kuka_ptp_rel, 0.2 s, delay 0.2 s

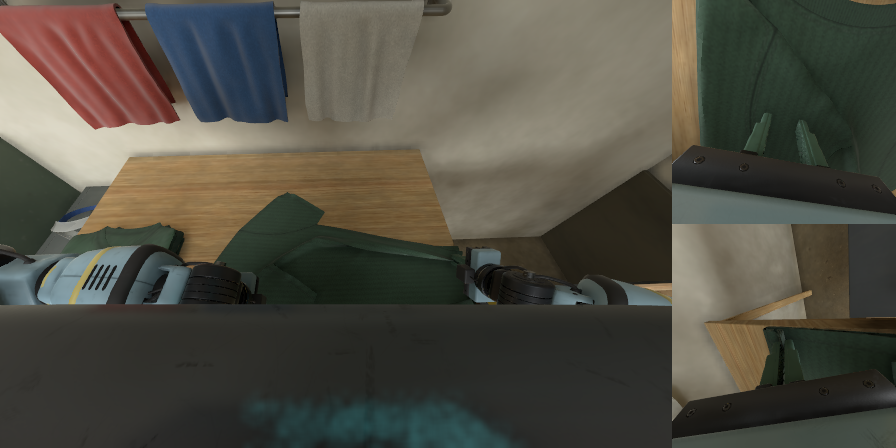R joints 53 74 -78 132 3 -57 -7, 394 -317 805, 65 1 -76, -76 -2 -65, 4. L joints 79 50 -98 141 46 -87 5, 267 185 811, 8 1 -100, 100 2 8, 35. Torso joints 451. Base. Head 0 57. Camera 157 0 1351, 54 0 -84, 0 -100 0

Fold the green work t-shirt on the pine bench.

R: PTP_REL {A1 2.50, A2 -0.34, A3 0.67, A4 -0.28, A5 6.55, A6 -1.45, A7 -3.89}
R: GRIP(3.3)
L: PTP_REL {A1 2.27, A2 -0.33, A3 2.23, A4 -1.46, A5 5.21, A6 -0.32, A7 -2.24}
L: GRIP(40.0)
